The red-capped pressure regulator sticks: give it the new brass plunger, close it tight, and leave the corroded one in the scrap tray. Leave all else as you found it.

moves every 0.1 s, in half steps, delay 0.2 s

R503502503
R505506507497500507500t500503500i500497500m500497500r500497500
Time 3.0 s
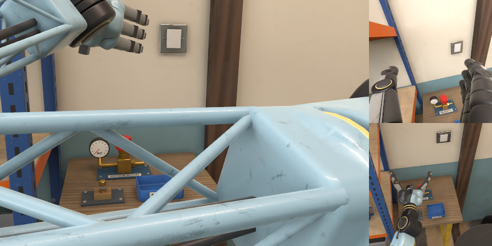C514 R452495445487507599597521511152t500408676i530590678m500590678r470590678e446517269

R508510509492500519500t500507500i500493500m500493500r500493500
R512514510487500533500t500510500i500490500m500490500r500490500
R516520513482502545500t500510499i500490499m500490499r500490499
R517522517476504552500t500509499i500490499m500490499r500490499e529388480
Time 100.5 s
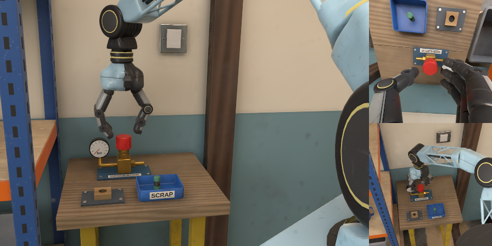C514 R457562483500600500409500458056t500459676i530538679m500539679r470538678e548448425

R500504503500406500500e512524517
R502504504499406502500
R502504501499406502500
R500502500500408500500
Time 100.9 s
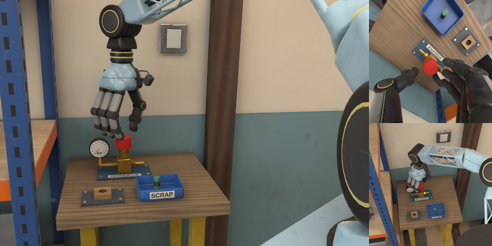C514 R457562483500600500449500414056t500459676i530538679m500539679r470538678e552452428

R500504500500408500500e503522515
R500504503500406500500
R502504504500408500500
R500504503500410500500e504526514
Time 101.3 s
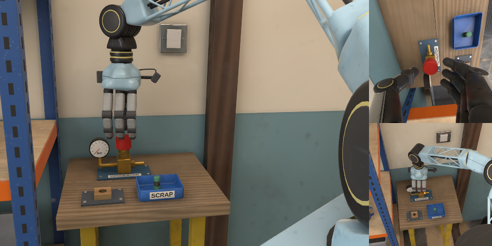C514 R457562483500600500513500401056t500459676i530538679m500539679r470538678e557458432

R502508501499412502500
R502516501499416502500
R502524501500432500500
R499530502500452500500
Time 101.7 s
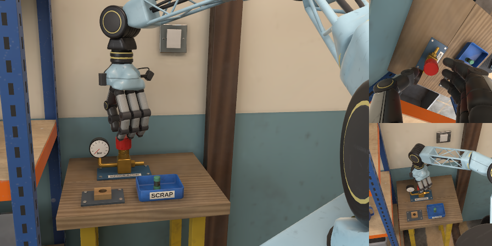C514 R457563483500600500571500429056t500459676i530538679m500539679r470538678e561465436

R500530503500474500500
R502524501
hold
R502508501
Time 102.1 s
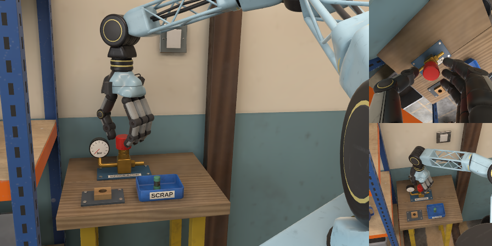C514 R457568483500600500589500454056t500459676i530538679m500539679r470538678e562470438

hold
hold
Rt500506500i500495500m500494500r500495500
Rt500512500i500491501m500489500r500491501
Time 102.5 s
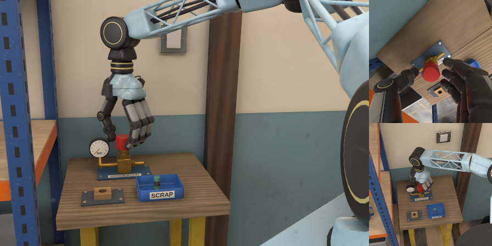C514 R457569483500600500589500453056t500459676i530538679m500539679r470538678e562470439

Ri500491501m500489500r500491501
Ri500490500m500489499r500490500
Ri500489499m500488499r500489499
Rt500505499i500489499r500489499
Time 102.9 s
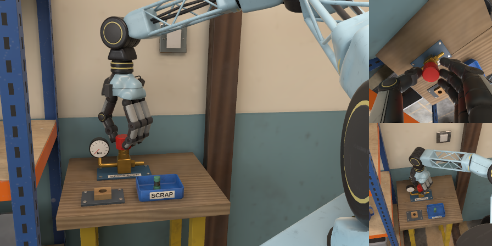C514 R457569483500600500588500453039t500469676i530529679m500531679r470529679e562470439

Rt500508498m500488498r500492499
Rt500510497
Rt500512496
Rt500513496
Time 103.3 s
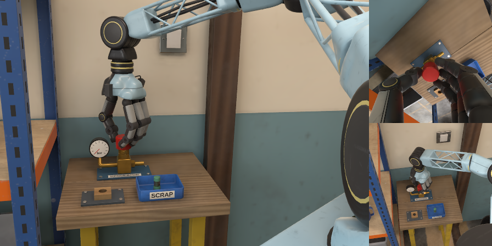C514 R457569483500600500588500453037t500470676i530517678m500530680r470517678e562470439

Rt500514495
hold
R502502501500506500500e486496499
R502502501500536500500e481486495
R502502501500570500500
R502502501502590501500
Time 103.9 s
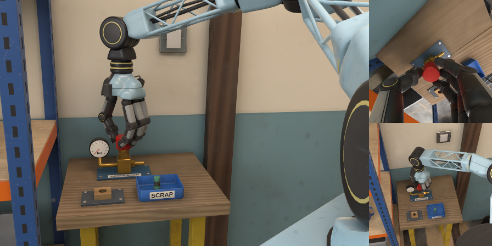C514 R457569483501600500587499450036t500471676i530517678m500530680r470517678e561470439

R502502501502592501500e469462481
R500502500502592501500
R500502500500592500500
R500502500500592500500
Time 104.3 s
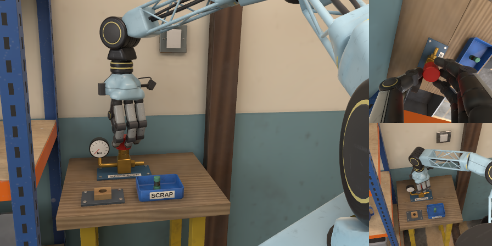C514 R457569483500600500549500413036t500471676i530517678m500530680r470517678e559465436

R500502500500592500500t500501500e463464478
R500502500502592501500t500501501
R499502502503592500500
R500502503501594498500t500505500e458464476
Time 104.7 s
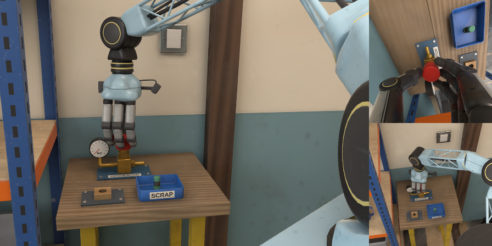C514 R457569483500600499484499401037t500470676i530517678m500530680r470517678e555459433

R500504503500596500500t500508499
R503504503500596500500t500511497
R502504501500596500500
R499504502500596500500e456470472
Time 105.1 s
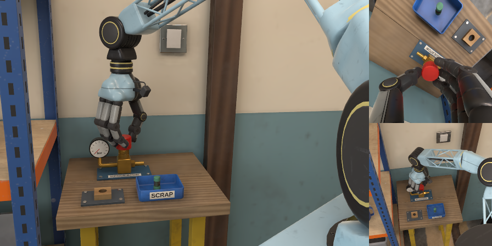C514 R457569483500600500426500433036t500469677i530517678m500528680r470517678e550453429

R499504502500596500500t500503499
R500504500500594500500t500504498
R499504502500594500500t500506497
R502504501498596499500t500510496e453476472
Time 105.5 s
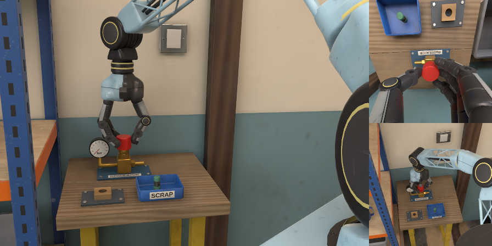C514 R457569483500600500400500496036t500469677i530517678m500528680r470517678e544448425

R502502501498596499500t500513495
R500502500500598500500t500515495
R499502502501600498500
R499502502501600498500e449480467
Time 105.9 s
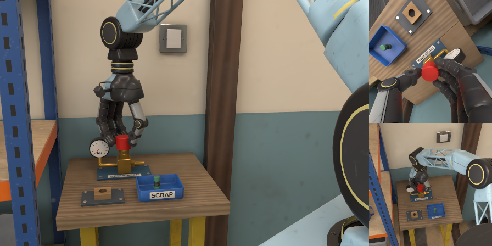C514 R458569483500600499420500560036t500469676i530517678m500528680r470517678e537444420

R497502503498600499500
R499502502500600500500
R497502503500600500500
R497502503500598500500
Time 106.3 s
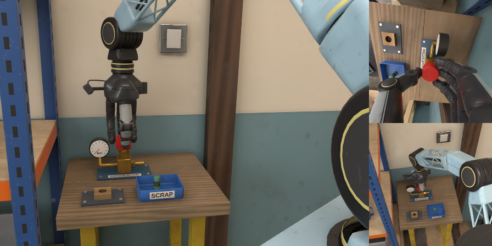C514 R458570483500600500488500599036t500469675i530517678m500528680r470517678e528440414

R499502504498598499500e451490471
R499502504498600499500
R499502504498600499500
R499502504500600500500
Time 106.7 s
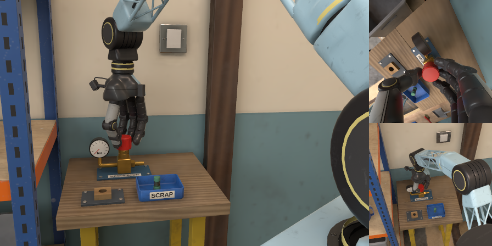C514 R458569483500600500548500587036t500470675i530517678m500529680r470517678e522438410

R499502504500600500500
R499502504500600500500e454494468
R501502506500600500500
R502502504500600500500
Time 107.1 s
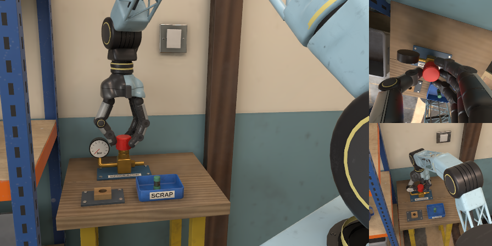C514 R457570483500600500594500533036t500471675i530517678m500530680r470517678e514437406

R502502504500600500500
R502502504500600500500
R503502503500592500500e458498469
R503502503500558500500
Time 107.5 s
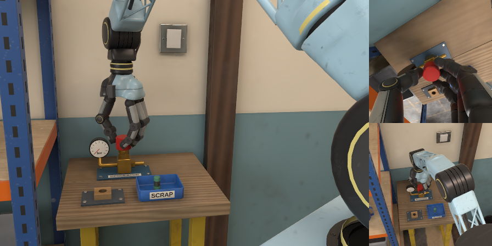C514 R457570483500600500593500463036t500471675i530517678m500530680r470517678e507438401

R503502503500524500500
hold
R502502501
Rt500500501m500491498
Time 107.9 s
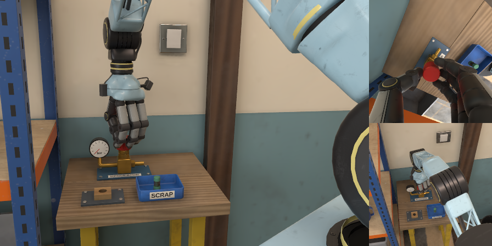C514 R457570483500600499567499426036t500471675i530517678m500530680r470517678e502438399

R502500501t500500501m500497499
R502498501t500500499m500501500
R500492503t500501499i500501500r500501500
R502484501500494500500t500500499i500502500m500501500r500502500
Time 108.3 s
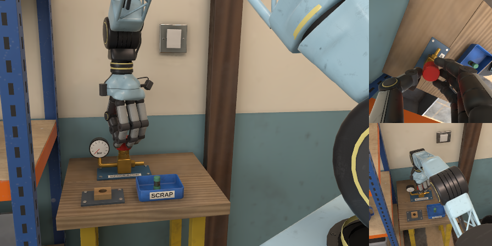C514 R457569483500600500568500426038t500469676i530517678m500530680r470517678e503438399

R502476501500470500500m500501500
R502476501500444500500t500498500i500504500m500503500r500504500
R503484503499420502500t500493500i500509500m500504499r500509500
R502490501499408502500t500490500i500514500m500506498r500515500
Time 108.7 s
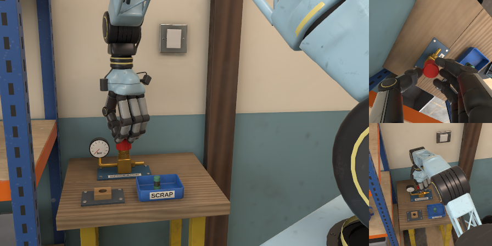C514 R457565483500600500581500441041t500469675i530519678m500533680r470519678e505436398

R500494503499404502500t500489500i500516500m500506498r500516500e528490507
R500498503500402500500t500493500m500503499
R503502503500402500500t500497500r500506500
R502504501499402502500m500499500
